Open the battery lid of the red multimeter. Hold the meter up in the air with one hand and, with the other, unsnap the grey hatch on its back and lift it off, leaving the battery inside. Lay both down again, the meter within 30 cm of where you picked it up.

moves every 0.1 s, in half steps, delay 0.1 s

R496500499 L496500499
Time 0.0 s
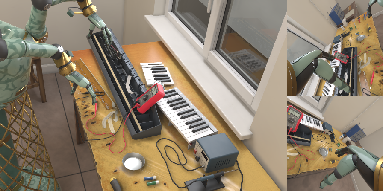C538 R459694490500600500591500458081t513490603i518589604m503590605e399631462 L465675567500600500409500542081t513510603i518411604m503411605e416621536

R496504499 L496504499
R497518500e503522500 L497516500e506520500
R499534499e503540500 L497534500e504538501
R497546497e503548500 L499546499e503546500
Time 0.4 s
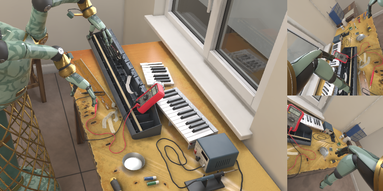C538 R459698490500600500591500458081t513490603i518589604m503590605e399632463 L465678567500600500409500542081t513510603i518411604m503411605e416622536

R497552497e506548500 L497552497e506546500
R497550500e507548501 L496550499e507544498
R497542500e504544501 L496540499e506542500
R496536499e503542500 L497536500e503540500
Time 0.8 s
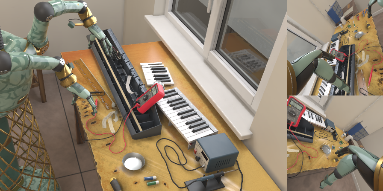C538 R459709490500600500591500458081t513490603i518589604m503590605e400642463 L465689567500600500409500542081t513510603i518411604m503411605e416632536

R496532499e501540499 L496532499e503540500
R496522499e499536499 L496522499e501538499
Le501520499
hold
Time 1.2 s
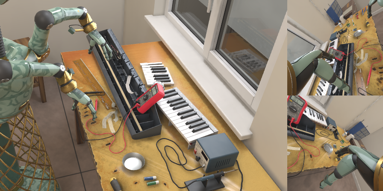C538 R459715490500600500591500458081t513490603i518589604m503590605e399650462 L465695567500600500409500542081t513510603i518411604m503411605e416640536

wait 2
R497502500
Li500499500
Lt500505498i500494497m500497498
Lt500512494i500488494m500490495
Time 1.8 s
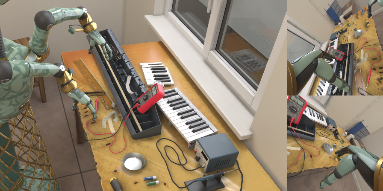C538 R459714490500600500591500458081t513490603i518589604m503590605e399651463 L465695567500600500409500542081t513510603i518411604m503411605e416641536

Lt498516490i500482489m500484490
Lt499516489i500482487m500483488
Lt500511490
Lt501506494i500496495m500493494
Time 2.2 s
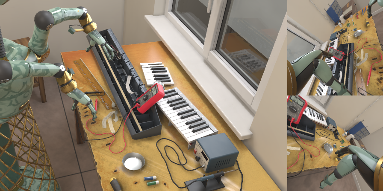C538 R459714490500600500591500458081t513490603i518589604m503590605e399651463 L465695567500600500409500542081t512525595i518396597m503396597e416641536

Li500497497
Li500498498
hold
Ri499500500m500489500
Ri497500500m500467492
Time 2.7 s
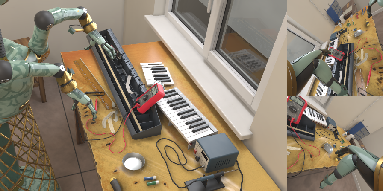C538 R459714490500600500591500458081t513490603i518589604m503590605e399651463 L465695567500600500409500542081t513531589i518390590m503389591e416641536

Ri496500500m501452473
Ri496500500m502459461
Rm502478465
hold
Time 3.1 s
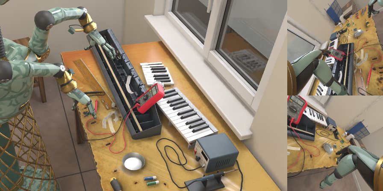C538 R459714490500600500591500458062t513490603i514589604m505539575e399651463 L465695567500600500409500542081t513531589i518390590m503389591e416641536

Rm500499493
Rm500500498
L504502493496500499500t500496504i500506504m500505504
L518510478484498499500
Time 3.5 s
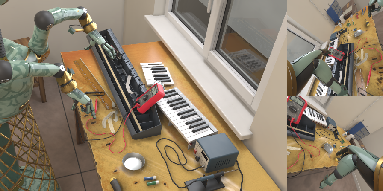C538 R459714490500600500591500458060t513489603i513588604m505536563e399651463 L465695567500600500409500542081t513531589i518390590m503389591e416641536

L530516468474494498500t500496504i500505504m500505504
L533518465469492495500t500497502i500503503m500503503
L532518467466490492500
L532518467467488488500t500500499i500501500m500501500
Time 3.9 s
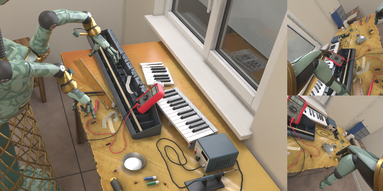C538 R459714490500600500591500458060t513489603i513588604m505537563e399651463 L471698561501599483408508538081t513527593i518395594m503395595e420641539

L532518469469486487500t500496502i500505502m500503501
L530518471470484485500t500499501i500501500m500501500
L530520471473482482500t500497502i500503502m500502501
L530520474477478484500t500492504i500506503m500504501
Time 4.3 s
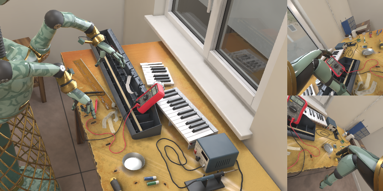C538 R459714490500600500591500458060t513489603i513588604m505537563e399651462 L479702553513591460406524524081t513524595i518399596m503397596e424642542

L528520477478476485500t500503498i500498499m500499500
L526518478480474484500t500501499i500498499m500499500
L525518482483472484500t500499501i500499500m500500501
L524518484484470485500t500492504i500505502m500503501
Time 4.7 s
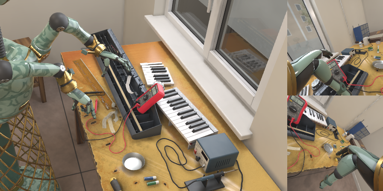C538 R459714490500600500591500458060t513489603i513588604m505537563e399651462 L487706547531580449407537502081t513523595i518399596m503397597e428644542

L524516484485468486500t500493504
L521516487487468488500t500505497i500496498m500497499
L519516488487468490500t500508496e509522476
L520516491488466492500e505516483
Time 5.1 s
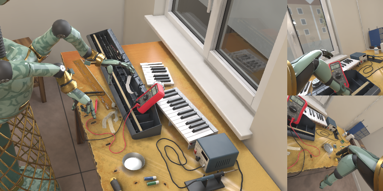C538 R459714490500600500591500458060t513489603i513588604m505537563e399651463 L494711544552569451415545473081t513520598i518400597m503398597e431650535

L520514491488466492500e505514486
L518514492489466495500e505514486
L517514494490466496500e505512486
L515512495489466497500e505512489
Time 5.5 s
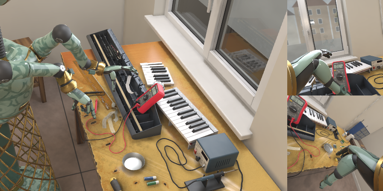C538 R459714490500600500591500458060t513489603i513588604m505537563e399651463 L498714542565564459425545451081t513525595i518397595m503396597e432652533

L514512497489466497500e505512491
L516512498487466499500e508514494
L516512498487466499500e510512495
L514512500487466502500e511512500
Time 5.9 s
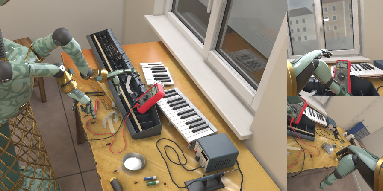C538 R459714490500600500591500458060t513489603i513588604m505537563e399651463 L503717542575560472442540429081t513525595i518397595m503396597e433654531

L513510501487466502500e516512504
L511510500486466503500e517514505
L511510503486466503500
L511510503484468502500
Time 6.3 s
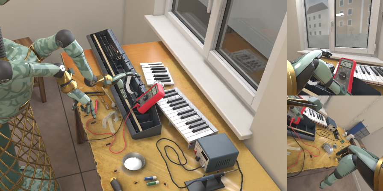C538 R459714490500600500591500458060t513489603i513588604m505537563e399650463 L507720542580559486462531413081t513525595i518397595m503396596e435656531

L511510503483468503500
L511508503482468505500
L510508504483470506500
L509510505483470506500
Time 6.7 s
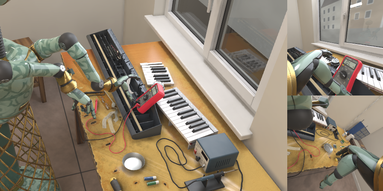C538 R459714490500600500591500458060t513489603i513588604m505537563e399651463 L511722543579561500487517402081t513525595i518397595m503396597e439660533

L510510507482470505500
L512510508480470503500
L512510508483476503500
L504504504492488503500
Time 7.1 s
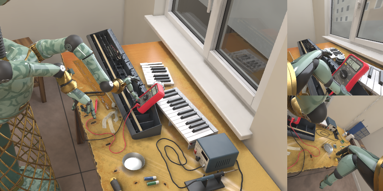C538 R459714490500600500591500458060t513489603i513588604m505537563e399650463 L514725545576565509509503400081t513525595i518397595m503396597e444665536

hold
hold
hold
hold
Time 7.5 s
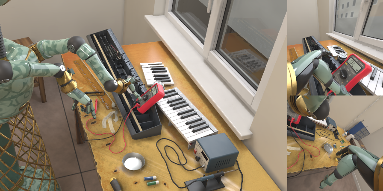C538 R459714490500600500591500458060t513489603i513588604m505537563e399650463 L514725545574566510512501401081t513525595i518397595m503396597e445665537

hold
L494500500
hold
L494498500
hold
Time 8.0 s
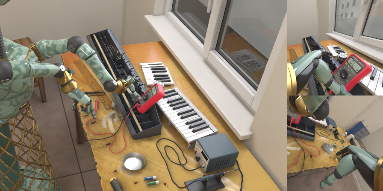C538 R459714490500600500591500458060t513489603i513588604m505537563e399650463 L514725545575566510512501401081t513525595i518397595m503396597e444665537

hold
L518516504499500499500t500499501i500501501m500501501
L541532509t500496503i500503502m500503501
L546538510t500497501m500504502
L543536507t500496502m500502501
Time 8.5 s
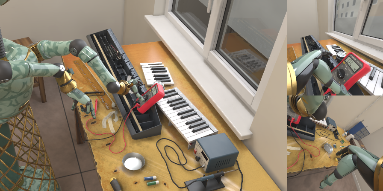C538 R458714490500600500591500458060t513489603i513588604m505537563e399650463 L519729546575566510512500401081t513524596i518398596m503397597e447670537

L534530505499502499500t500488505i500508504m500505502
L523522505t500499501i500504503m500504503
L509510503t500501500m500504503
Lt500502499i500500501
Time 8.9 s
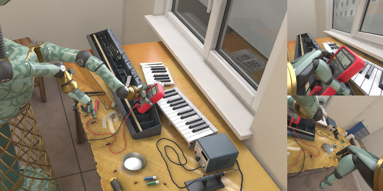C538 R459714490500600500591500458060t513489603i513588604m505537563e399650463 L528736548575566509512500401081t513516600i518404599m503402599e451683539

Lt500496502i500502501m500501500
Lt500487505i500510504m500505502
Lt500497502i500506503m500504503
Lt500499501
